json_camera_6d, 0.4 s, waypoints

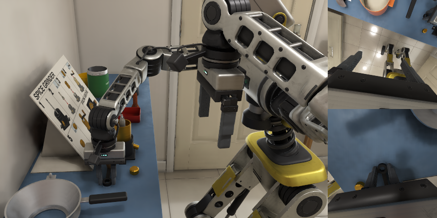R -170 213 877, -3 90 43, -99 2 -10, 28. L 94 30 564, -3 90 43, -17 -43 89, 110. Base. Camera 589, 2 -90 -43
{"right": {"position": [-0.170, 0.213, 0.877], "rotation": [0.096, 0.435, -0.895, -0.995, 0.017, -0.098], "gripper": 0.028}, "left": {"position": [0.094, 0.030, 0.564], "rotation": [-0.985, 0.052, -0.165, -0.171, -0.431, 0.886], "gripper": 0.110}, "base": [0.000, 0.000, 0.000]}

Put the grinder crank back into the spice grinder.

{"right": {"position": [-0.168, 0.150, 0.847], "rotation": [0.080, 0.433, -0.898, -0.997, 0.014, -0.082], "gripper": 0.000}, "left": {"position": [0.094, 0.030, 0.564], "rotation": [-0.985, 0.052, -0.165, -0.171, -0.431, 0.886], "gripper": 0.110}, "base": [0.000, 0.000, 0.000]}
